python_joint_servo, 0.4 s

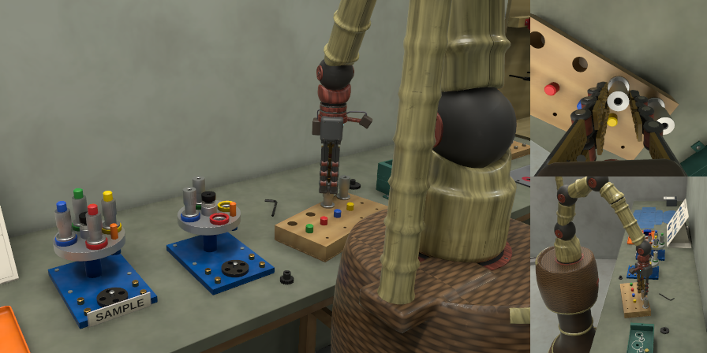R joints 20 14 39 95 0 31 -65, 513 -171 103, 0 0 -100, 72 -69 0, 26. Torso joints 268. Base. Camera -416 675 618, 76 -53 -37, -57 -82 1
arm.servo_j([0.341, 0.250, 0.683, 1.665, -0.004, 0.542, -1.143])
arm.gripper.move(0.026)
torso.move(0.268)
base.move(0.000, 0.000, 0.000)

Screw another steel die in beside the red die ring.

arm.servo_j([0.341, 0.222, 0.668, 1.678, -0.005, 0.573, -1.142])
arm.gripper.move(0.000)
